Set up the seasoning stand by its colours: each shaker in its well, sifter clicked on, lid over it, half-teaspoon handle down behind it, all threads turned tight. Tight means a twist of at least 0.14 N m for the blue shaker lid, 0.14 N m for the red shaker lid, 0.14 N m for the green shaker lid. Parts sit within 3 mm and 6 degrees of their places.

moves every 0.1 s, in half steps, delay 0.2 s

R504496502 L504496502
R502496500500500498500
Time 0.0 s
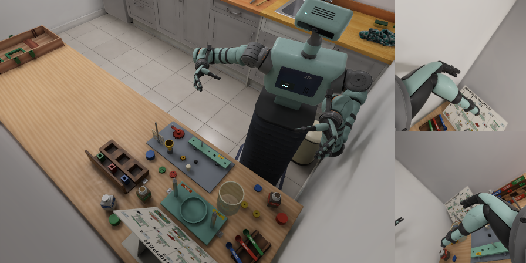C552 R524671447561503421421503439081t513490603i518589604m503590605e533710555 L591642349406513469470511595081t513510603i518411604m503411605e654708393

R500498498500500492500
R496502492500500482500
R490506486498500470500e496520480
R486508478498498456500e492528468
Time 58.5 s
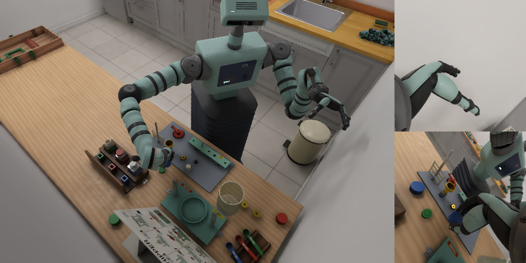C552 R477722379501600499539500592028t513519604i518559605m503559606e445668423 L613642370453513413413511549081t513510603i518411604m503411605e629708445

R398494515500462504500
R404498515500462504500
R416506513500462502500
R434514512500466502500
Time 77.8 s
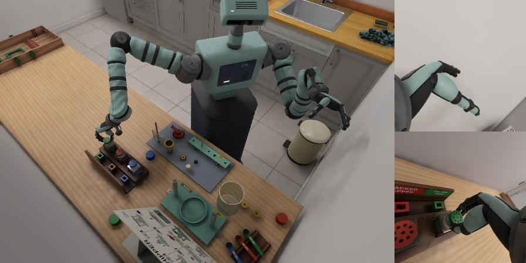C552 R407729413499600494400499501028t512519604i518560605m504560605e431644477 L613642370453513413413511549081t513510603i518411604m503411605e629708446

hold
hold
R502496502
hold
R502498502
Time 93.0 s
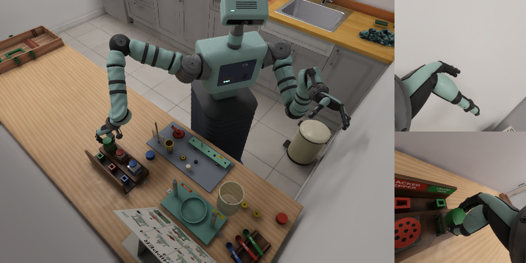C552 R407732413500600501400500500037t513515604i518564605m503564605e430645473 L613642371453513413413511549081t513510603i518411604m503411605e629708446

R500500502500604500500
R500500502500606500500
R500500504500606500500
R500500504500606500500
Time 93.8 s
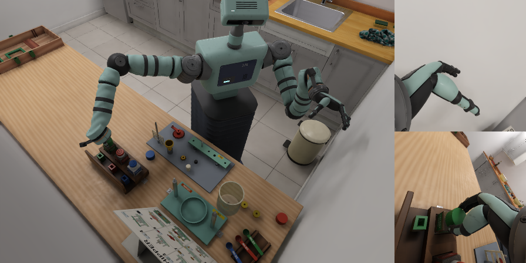C552 R407732413500600500485500599037t512515604i518564605m503564605e431653450 L613642370453513413413511549081t513510603i518411604m503411605e629708446

R502500504500604500500
R502500504500606500500
R502500504500606502500
R502500504500606502500
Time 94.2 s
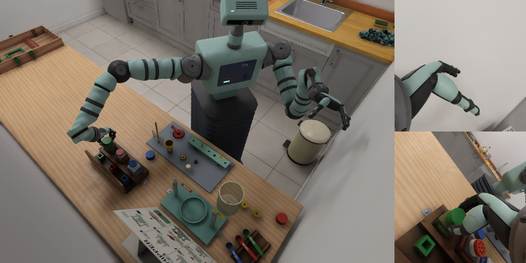C552 R407732413500600500560500580037t512515604i518564605m503564605e432657446 L613642370453513413413511549081t513510603i518411604m503411605e629708446

R502500504498606500500
R502500504498606500500
R502500502498606500500e494468560
R502500502498606500500
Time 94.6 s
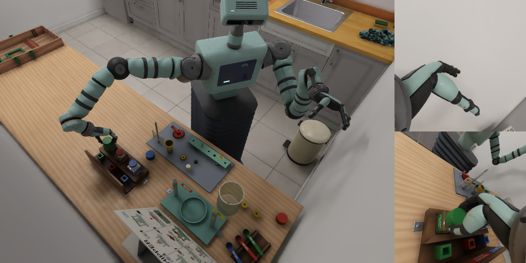C552 R407732413499600501599501513037t512515604i518564605m503564605e431655451 L613642370453513413413511549081t513510603i518411604m503411605e629708446

R502500502498606500500
R502500502500606500500
R502500502498606500500e511464568
R502500502498582500500
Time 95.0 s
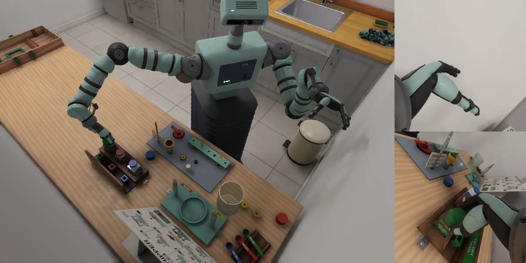C552 R407733413499600501579501438037t512515604i518564605m503564605e430647465 L613642371453513413413511549081t513510603i518411604m503411605e629708446

R502498504500540500500
R502500502500512500500
R500500502
hold
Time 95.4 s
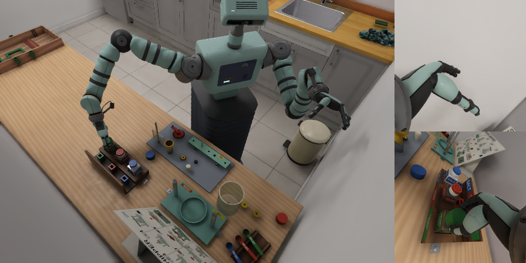C552 R407733413500600501533501406037t512515604i518564605m503564605e432640475 L613642371453513413413511549081t513510603i518411604m503411605e629708446

Rt502510499i499493499m501497500
R502500502500498500500t499500500i500499500m500499500
R502500502500496500500t500499500i500501500m500501500
Rt500499500i500502500m500502500
R500498502500474500500t500498500i500502500m500503500
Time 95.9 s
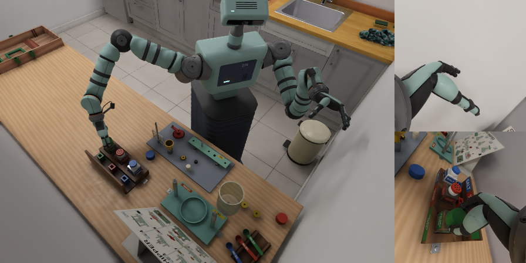C552 R407733413500600501532501405038t512514605i518564605m503564605e432640475 L613642370453513413413511549081t513510603i518411604m503411605e629708446

R500496502500434500500t500497500i500503500m500503500
R500496502500406500500t500494500i500505500m500505500
R500496502500398500500t500496500i500504500
R500496500500398500500t501498500
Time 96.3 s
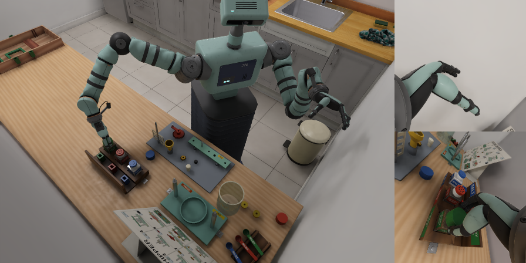C552 R407733413500600501554501416043t512512605i518567605m503567605e431643471 L613642371453513413413511549081t513510603i518411604m503411605e629708446

R502494502500398500500
R504494502502396500500
R502496502502396500500
R502498504502398500500
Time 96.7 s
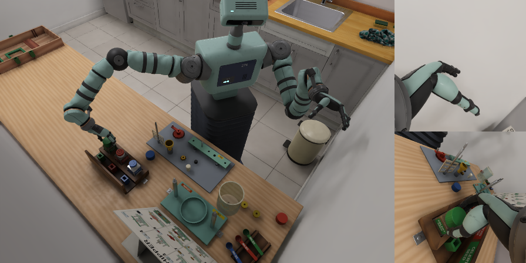C552 R407733413499600500598501478050t512508605i518571605m503571605e430651456 L613642370453513413413511549081t513510603i518411604m503411605e629708446

R502498504502398500500m501500500
R502496502500396500500
R502496502500396500500
R502496502502398500500
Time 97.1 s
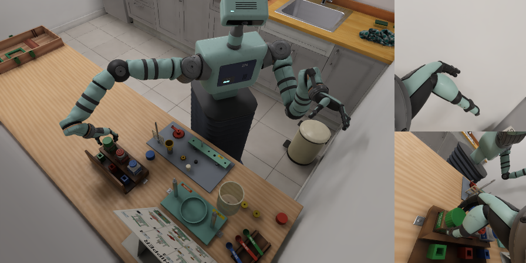C552 R407733413500600500585500553050t513508605i518571605m503571605e431657447 L613642370453513413413511549081t513510603i518411604m503411605e629708446

R502496502500398500500
R500496502500396500500
R502496502500396500500
R502496502500398500500
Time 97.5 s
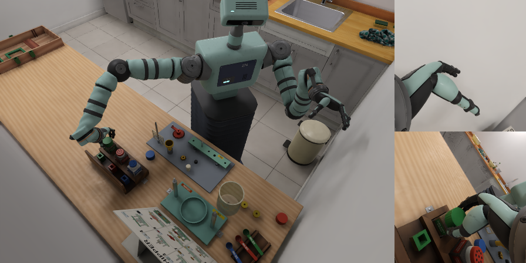C552 R407733413500600500522500598050t513508605i518571605m504571605e432655447 L613642370453513413413511549081t513510603i518411604m503411605e629708446

R500496502500398500500e492484544
R500496502500400500500
R502498502500400500500
R502496504500398500500e498480560
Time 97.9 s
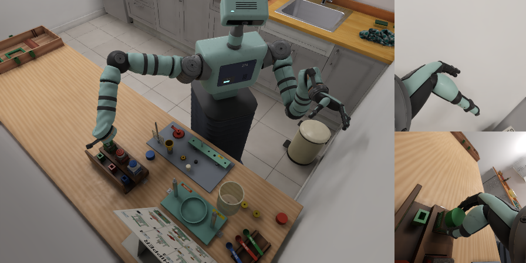C552 R407732413500600501446500584050t513508605i518571605m504571605e431650455 L613642370453513413413511549081t513510603i518411604m503411605e629708446

R502496504500398500500
R502496504498422500500
R502496504498464500500e500498528
hold
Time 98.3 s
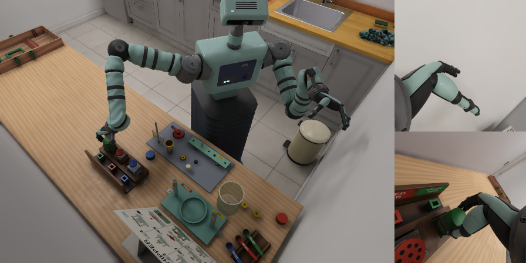C552 R407733413499600501402499521050t513508605i518571605m504571605e430646469 L613642370453513413413511549081t513510603i518411604m503411605e629708446

hold
hold
hold
R500496504500502500500t500503500i500497500m500497500
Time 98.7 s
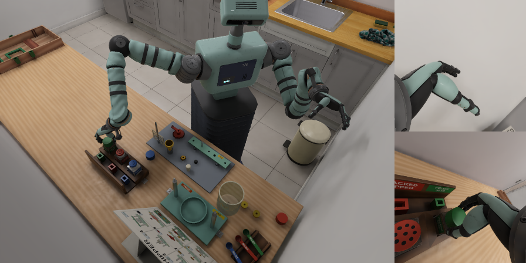C552 R407733413499600500400499505050t513508605i518571605m504571605e430646473 L613642370453513413413511549081t513510603i518411604m503411605e629708446

Rt500508500i500491500m500492500
R502496502500502500500t500501500i500497500m500497500
R502496502500504500500t500506500i500496500m500498500
Rt501512498i500493499m500498499
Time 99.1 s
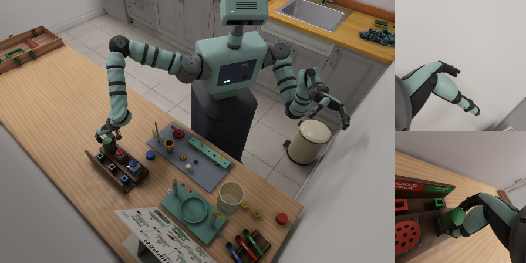C552 R407733413499600501400499506045t513510605i518568605m504568605e430646473 L613642370453513413413511549081t513510603i518411604m503411605e629708446

R500496502500510500500t501520496i499488498m500495499
R500496502498544500500
R500496502498582500500t501518496i499485497m500493499
R502498502500600500500t502518496
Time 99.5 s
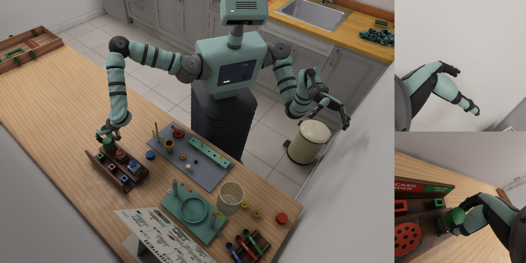C552 R407733413500600501401500511038t513515604i518566605m504565605e430646472 L613642370453513413413511549081t513510603i518411604m503411605e629708446

R502498502500602502500
R502498502500602502500
R502498504500602500500
R502498504500602500500
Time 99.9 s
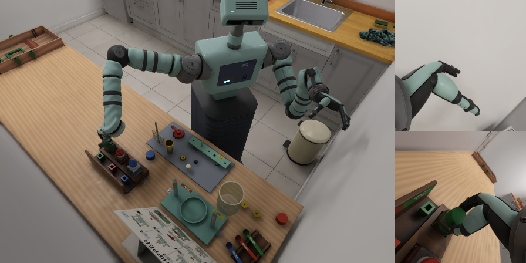C552 R407733413500600500430500572037t512515604i518565605m504564605e430649459 L613642370453513413413511549081t513510603i518411604m503411605e629708446

R500498504500602500500
R500498504500600500500
R500498504500600500500
R500498504500602502500
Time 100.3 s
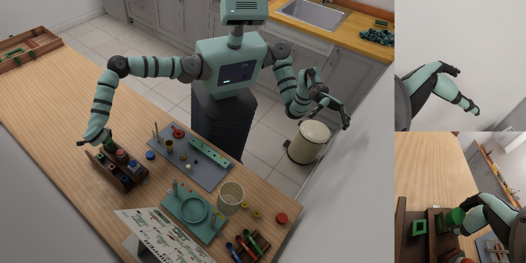C552 R407733413500600500502500600037t512515604i518565605m504564605e432654448 L613642370453513413413511549081t513510603i518411604m503411605e629708446

R502498504500602502500
R502498504498600500500
R502498504498600500500
R502498504498602502500
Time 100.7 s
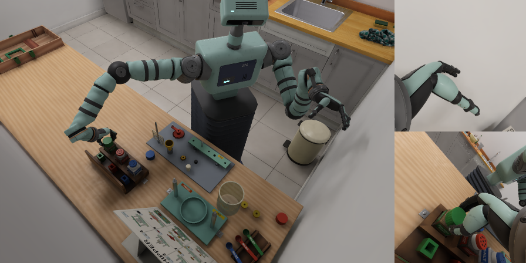C552 R407733413499600501571500570037t512515604i518564605m504564605e432657445 L613642370453513413413511549081t513510603i518411604m503411605e629708446

R502498504498602502500
R502498504498602500500e492472554
R502498504498602500500
R502498504498602500500t503519496
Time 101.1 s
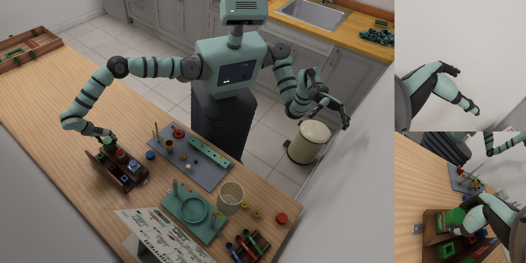C552 R407733413499600501600501500037t512515604i518564605m504564605e430654452 L613642370453513413413511549081t513510603i518411604m503411605e629708446

R502498504500602502500
R502498504498602502500
R502498504498596502500
R502496504498560500500
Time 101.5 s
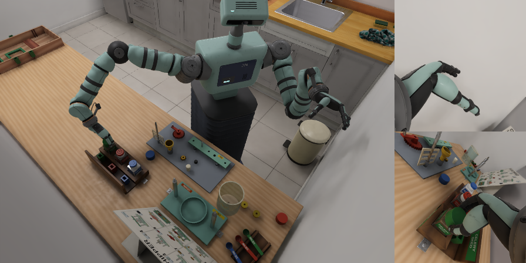C552 R407733413500600501571501430037t513515604i518564605m504564605e430646467 L613642371453513413413511549081t513510603i518411604m503411605e629708446

R504496504500520500500
R502498502
hold
hold
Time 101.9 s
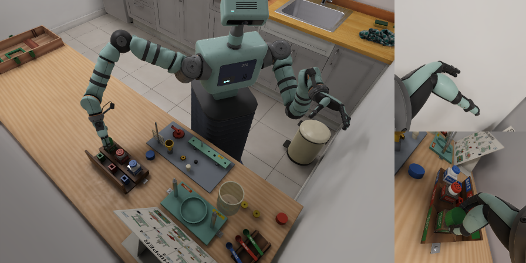C552 R407733413500600500532500405037t513515604i518564605m504564605e432641475 L613642370453513413413511549081t513510603i518411604m503411605e629708446

Rt502514497i500491498m500496499
R502498502500498500500t500504500i500497500m500499500
Rt500499500i500501500m500501500
R502496504500490500500t500499500i500501500m500502500
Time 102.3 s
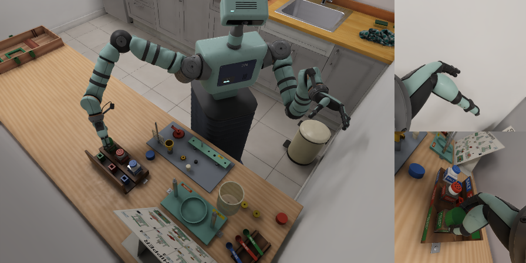C552 R407733413500600501532501405037t513515604i518564605m504564605e432641475 L613642370453513413413511549081t513510603i518411604m503411605e629708446

R502496504500454500500t500499500i500502500m500502500
R502496502500418500500t500498500i500502500m500503500
R500498502500400500500t500494500i500505500m500505500
R500498502500396500500t500495500m500505500
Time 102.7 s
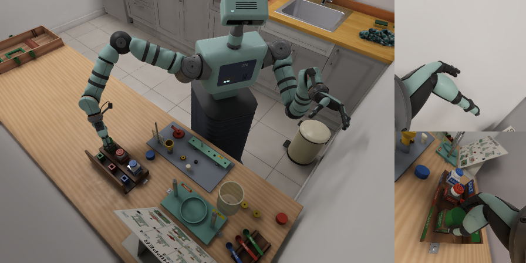C552 R407733413500600500547500412041t513513605i518566605m504566605e432642472 L613642371453513413413511549081t513510603i518411604m503411605e629708446

R502496502500398500500i500502500m500503500
R504496502502398500500t500499500
R504496502502398500500
R502496504502398500500
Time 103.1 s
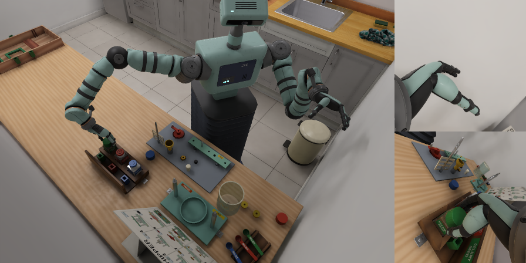C552 R407733413500600500595500469050t513508605i518571605m504570605e430651458 L612642370453513413413511549081t513510603i518411604m503411605e629708446

R502496504500396500500
R502496502500396500500
R502498502502398500500
R502496502502398500500
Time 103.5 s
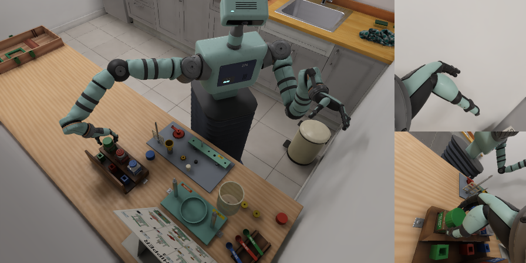C552 R407733413500600500589500545050t513508605i518570605m504571605e431657447 L613642370453513413413511549081t513510603i518411604m503411605e629708446

R502496502500396500500
R502496502500396500500
R502496504500398502500
R500496502500398500500
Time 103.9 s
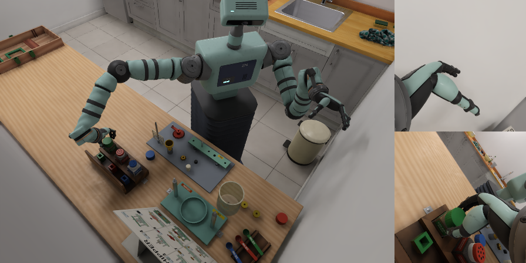C552 R407733413500600500531500595050t513508605i518570605m504571605e432656446 L613642370453513413413511549081t513510603i518411604m503411605e629708446

R500496502500398500500e492484540
R502498502500398500500
R502498502500398500500
R500496504500400500500
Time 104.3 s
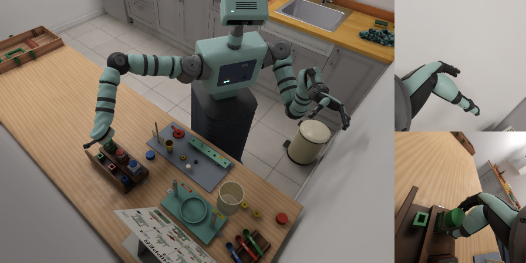C552 R407733413500600501455499589050t513508605i518570605m504571605e431651454 L613642370453513413413511549081t513510603i518411604m503411605e629708446

R502496504500400500500e498482566
R502496502500406500500
R502496502498442500500
R502496504498480500500
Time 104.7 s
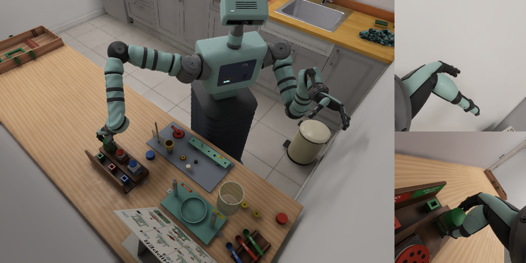C552 R407733413499600501405499531050t513508605i518570605m504571605e430647467 L613642370453513413413511549081t513510603i518411604m503411605e629708446

R500496502
hold
Rt500503500i500497500m500497500
R500496504500502500500t500508500i500491500m500492500
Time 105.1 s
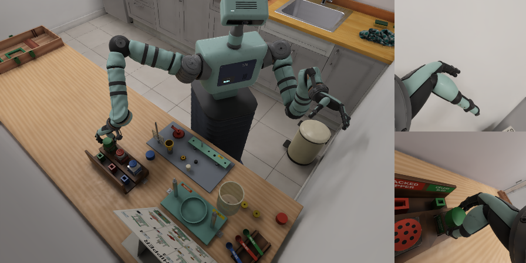C552 R407733413499600500400499505050t513508605i518570605m504571605e430645472 L613642370453513413413511549081t513510603i518411604m503411605e629708446

R500496504500504500500t500501500i500497500m500497500
Rt500509499i500494500m500498500
R502496502500502500500t501519496i500489498m500496499
R502496502500502500500t502530492i499481496m500491498
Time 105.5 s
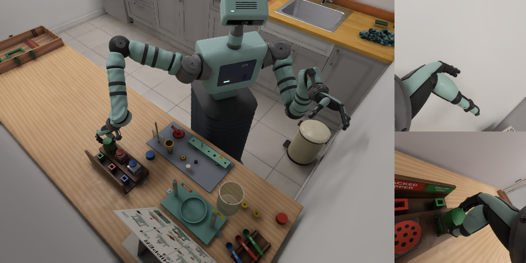C552 R407733413499600500400499506041t513512605i518565605m504565605e430645472 L613642370453513413413511549081t513510603i518411604m503411605e629708446

R502496502500510500500t503529492i499480495
R500496502498546500500t503530491i499477494m500489497
R500498504498584500500
R500498502500600500500
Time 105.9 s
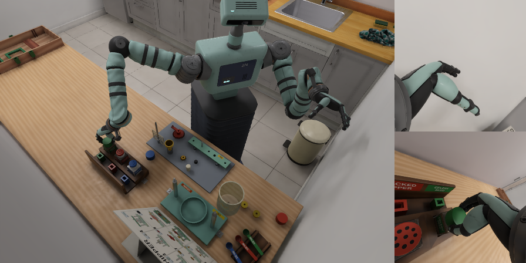C552 R407733413500600501401499510036t512516604i518565605m503564605e430646471 L613642370453513413413511549081t513510603i518411604m503411605e629708446

R502498502502604500500
R502498502500604500500
R502498504500602502500
R500498504500602502500
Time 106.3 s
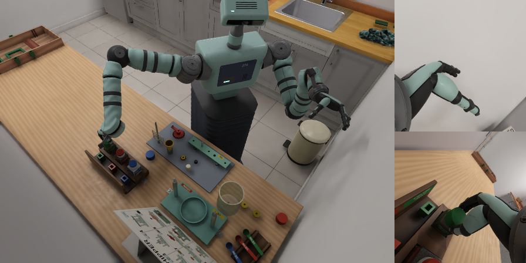C552 R407733413500600500431500572036t512515604i518564605m503563605e430649458 L613642370453513413413511549081t513510603i518411604m503411605e629708446

R500498504500602500500
R502498504500602500500
R502498504500602500500t505531490m501491498
R502498504500602500500
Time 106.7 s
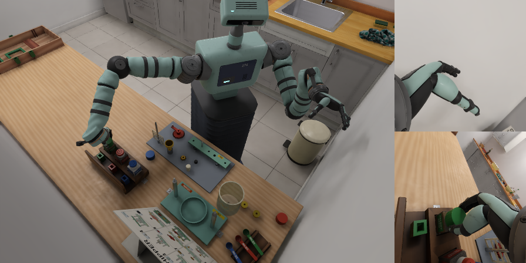C552 R407733413500600500503500600036t512515605i518563605m503563605e432654448 L613642370453513413413511549081t513510603i518411604m503411605e629708446

R502498504498602502500
R500498504498602502500
R500498504498602500500
R500498504498602500500
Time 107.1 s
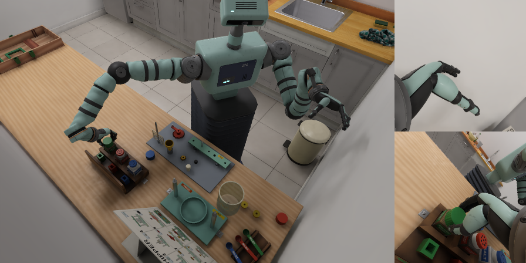C552 R407733413499600501573500568036t513515605i518564605m504563605e432657446 L613642370453513413413511549081t513510603i518411604m503411605e629708446

R502498504500602500500
R502498506500602502500e492468558
R502498506498604502500
R502500506496604500500
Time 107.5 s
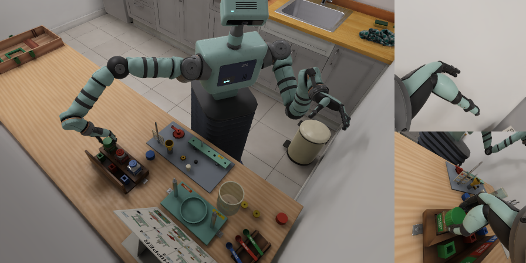C552 R407733412500600501600500497036t513515605i518564605m504563605e430654452 L613642370453513413413511549081t513510603i518411604m503411605e629708446

R502498506498600502500
R504498504500586502500
R504498504498568500500
R504498504498548500500
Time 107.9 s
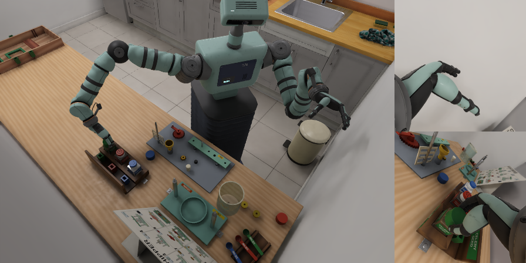C552 R407734413500600501569501428036t512515604i518564605m504563605e430646467 L613642371453513413413511549081t513510603i518411604m503411605e629708446

R504498504500534502500
R504498502500520502500t511531490m499489497
hold
Rt515531490
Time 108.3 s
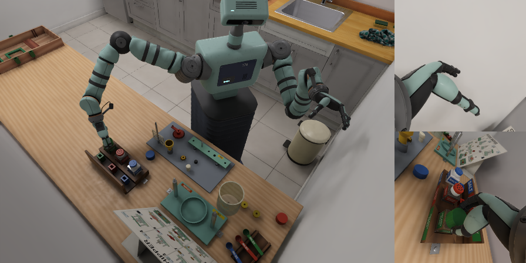C552 R407734413500600500535500406036t506515604i519563605m504564605e432641474 L613642370453513413413511549081t513510603i518411604m503411605e629708446

hold
Rt512524494i498485496m500492498
Rt504508499i499495499m500497499
R502496502502502498500t500499500i500501500m500501500
Rt500499500m500502500
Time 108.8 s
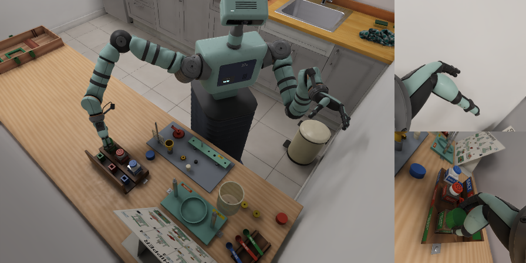C552 R407734413500600500533500406036t505515604i520563605m503564605e432641475 L613642370453513413413511549081t513510603i518411604m503411605e629708446

R500496504t501499500i500502500m500502500
R500490504t501499500i500503500m500503500
R502482504t502494500i500506500m500505500
R502474502t505490500i499511500m500508500
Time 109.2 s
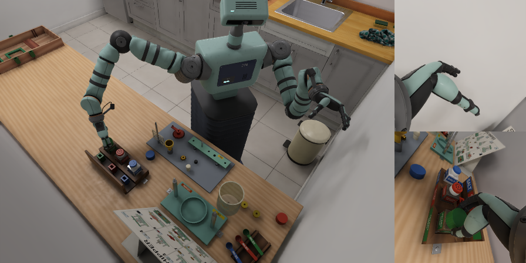C552 R407734413501600501533501405040t505513604i520565605m503566605e432641474 L613642370453513413413511549081t513510603i518411604m503411605e629708446

R502470502t506493500i498507500m501506500
R502470502500494498500i498503500m501502500
R500472502500484498500t504500500e500500504
R500472502500478500500t502501501
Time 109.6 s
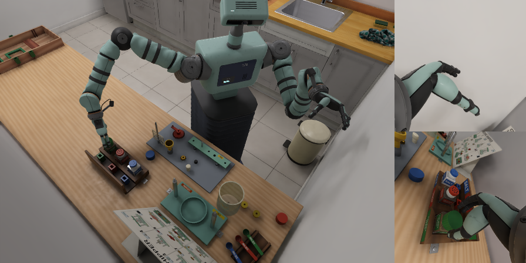C552 R408728413501600501533501406056t510505604i519574605m503573605e434638476 L613642370453513413413511549081t513510603i518411604m503411605e629708446

R500470502500472500500
R502470502498468500500
R502472504498468500500
R502472502500468500500
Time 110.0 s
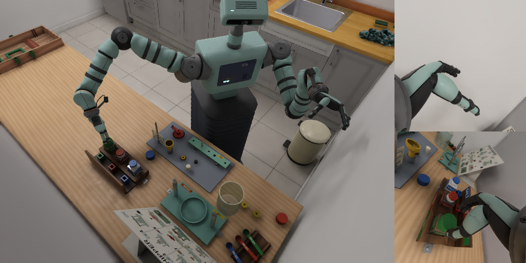C552 R407723413501600501550501413055t512506605i518573605m504572605e434638476 L613642370453513413413511549081t513510603i518411604m503411605e629708446

R502470502500468502500
R502470502500466502500
R502472504500466500500
R502472502500468500500
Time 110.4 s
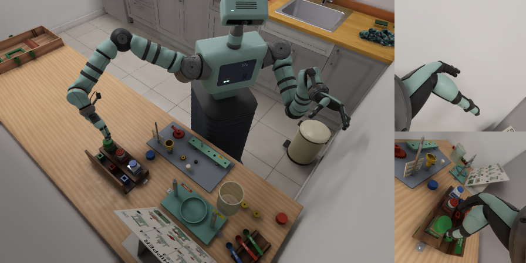C552 R408717413500600501570501428054t512506605i518573605m504572605e433638474 L613642370453513413413511549081t513510603i518411604m503411605e629708446

R500470502500468500500
R500470502500468500500
R502472502500470500500
R502472504500476500500
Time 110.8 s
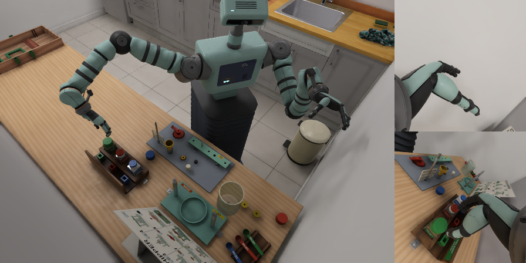C552 R407711413499600501586501448054t512506605i518573605m504572605e433639471 L613642370453513413413511549081t513510603i518411604m503411605e629708446

R502472504500482500500
R502478502500490500500
R502488502500496500500
hold
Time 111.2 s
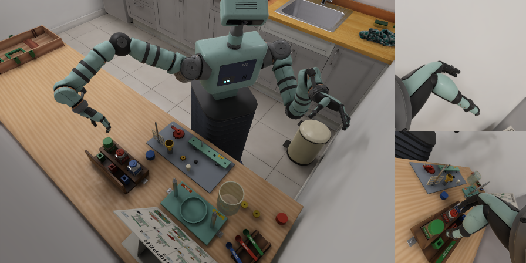C552 R407706413499600501593501463054t512506605i518573605m504572605e433640468 L613642370453513413413511549081t513510603i518411604m503411605e629708446

R502496502
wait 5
R502498502
hold
hold
hold
